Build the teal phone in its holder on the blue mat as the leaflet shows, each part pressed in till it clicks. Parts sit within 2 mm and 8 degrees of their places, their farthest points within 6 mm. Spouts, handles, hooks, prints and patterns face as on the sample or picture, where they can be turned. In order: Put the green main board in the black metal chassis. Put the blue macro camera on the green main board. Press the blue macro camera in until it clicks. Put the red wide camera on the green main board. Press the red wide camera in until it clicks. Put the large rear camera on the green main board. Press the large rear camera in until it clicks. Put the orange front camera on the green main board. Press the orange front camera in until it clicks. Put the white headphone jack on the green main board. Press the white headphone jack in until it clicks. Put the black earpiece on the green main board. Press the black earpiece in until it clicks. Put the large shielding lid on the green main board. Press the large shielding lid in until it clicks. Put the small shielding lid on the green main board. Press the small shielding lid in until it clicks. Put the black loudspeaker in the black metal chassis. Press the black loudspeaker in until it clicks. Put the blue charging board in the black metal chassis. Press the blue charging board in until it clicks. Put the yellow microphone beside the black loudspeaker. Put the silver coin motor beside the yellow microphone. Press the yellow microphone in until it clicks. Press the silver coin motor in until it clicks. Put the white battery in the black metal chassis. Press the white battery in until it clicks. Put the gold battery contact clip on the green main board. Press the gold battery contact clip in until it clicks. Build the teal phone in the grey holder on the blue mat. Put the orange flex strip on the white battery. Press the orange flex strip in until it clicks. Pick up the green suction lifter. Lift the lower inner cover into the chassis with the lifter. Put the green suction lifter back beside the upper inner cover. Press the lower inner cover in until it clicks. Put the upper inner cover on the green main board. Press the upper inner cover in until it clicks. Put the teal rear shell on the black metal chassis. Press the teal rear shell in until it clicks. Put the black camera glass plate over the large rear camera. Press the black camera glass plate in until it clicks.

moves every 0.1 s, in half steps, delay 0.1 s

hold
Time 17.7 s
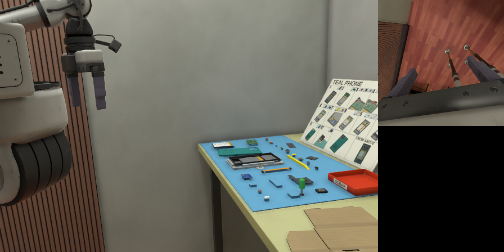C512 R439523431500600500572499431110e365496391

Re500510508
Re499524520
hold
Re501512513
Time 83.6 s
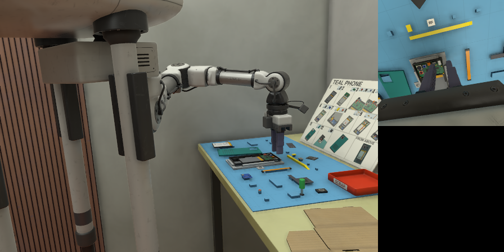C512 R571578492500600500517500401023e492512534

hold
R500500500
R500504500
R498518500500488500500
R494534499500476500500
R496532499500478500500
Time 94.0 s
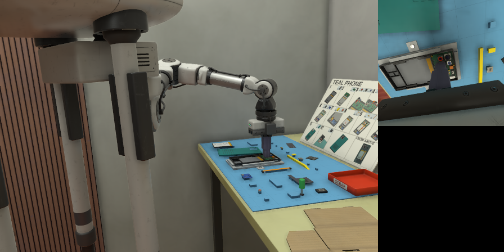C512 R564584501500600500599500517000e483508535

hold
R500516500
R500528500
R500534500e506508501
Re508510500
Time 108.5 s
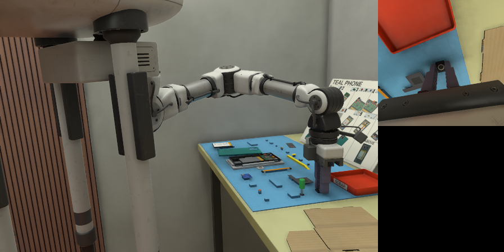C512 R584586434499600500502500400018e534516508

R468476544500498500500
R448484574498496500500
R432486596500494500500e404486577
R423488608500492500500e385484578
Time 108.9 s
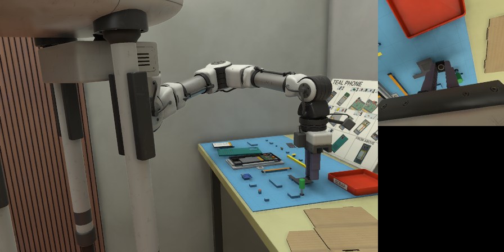C512 R578580442500600500504500400018e526512515

R423492610500492502500e377488572
R422496612500494502500e370500564
R422500612501494502500e367500553
R421504610502494500500e362502541
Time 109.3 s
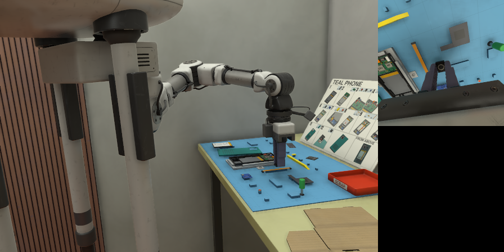C512 R562578464500600499509499400018e501510530

R423506610502492500500e360508531
R423510610500492500500e357512520
R426514607500494502500
R439514586500494502500
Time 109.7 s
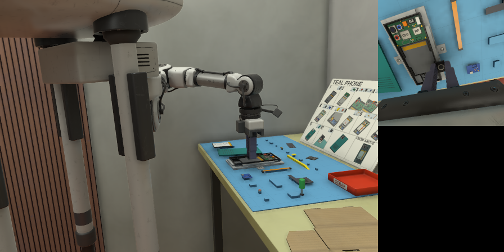C512 R544579490501600500514499401018e465513538

R456510561
R478504531502498500500
R493502513
hold
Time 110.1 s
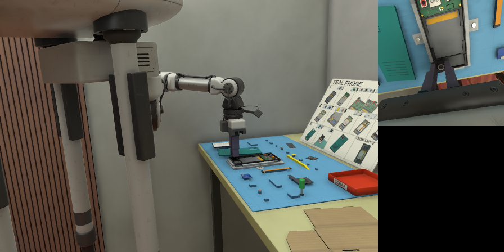C512 R537581501500600500517500401018e454515537

hold
R500502500
R500504502
R500508502
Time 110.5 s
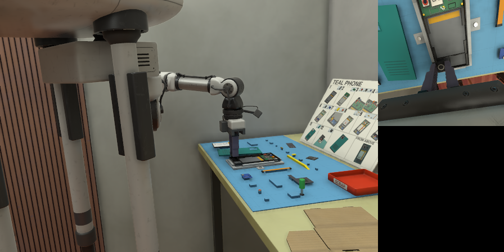C512 R537581501500600500517500401018e455515537

R500510500
R500508500
R500506500
hold
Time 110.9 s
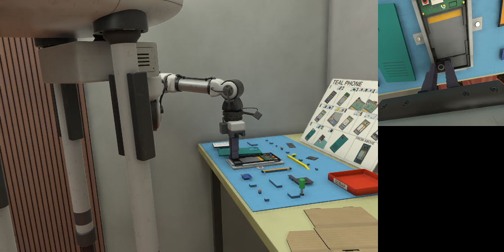C512 R537583501500600500517500401018e455516538

hold
hold
R500500500500500500510
R500500500500500500505
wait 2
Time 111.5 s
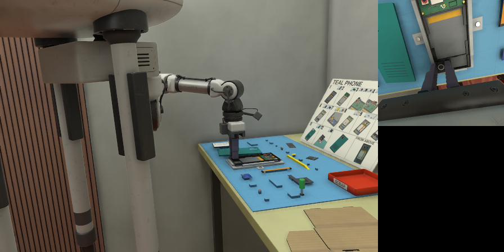C512 R537583501500600500517500401018e455516538

hold
hold
R500498502
R496496516
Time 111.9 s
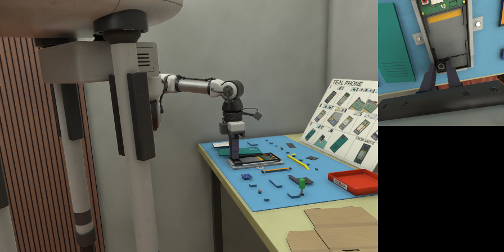C512 R536583501500600500517500401023e455516538

R493498527e483494496
R494502523
R498508510
hold
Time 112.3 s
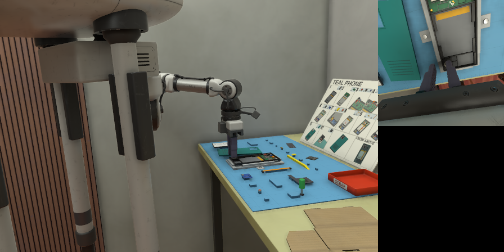C512 R535583505500600500517500401023e452516537

hold
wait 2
R502516500
R502528500
R502532500
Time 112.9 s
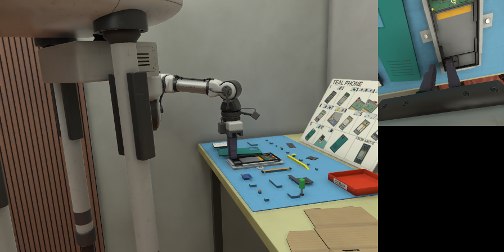C512 R535584505500600500516500401022e452516537

R502532500
R500520500
R500504500
R500502500
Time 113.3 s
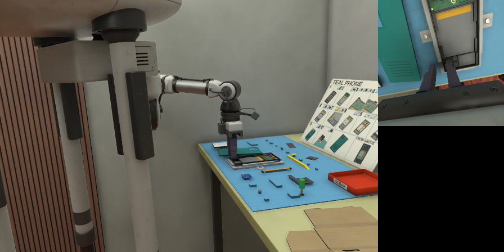C512 R535584505501600499516499401022e452517537

hold
R502502500
hold
R502500500
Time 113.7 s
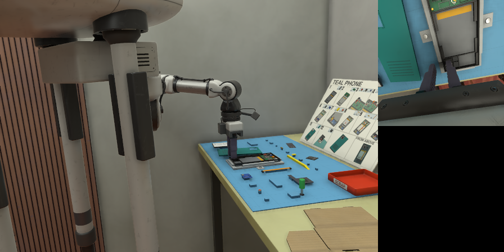C512 R535584505500600499516500401023e452517537

R502492500
R501484496500500500495
R502480476
R505484448e531480500
